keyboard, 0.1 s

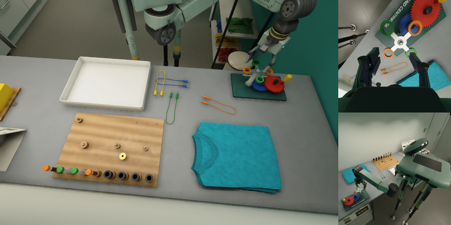R 404 538 512, 0 100 0, 66 0 -75, 75. Base. Camera 720, 0 90 44, 100 0 0

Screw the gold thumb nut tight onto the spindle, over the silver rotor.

> a24 s15 x35
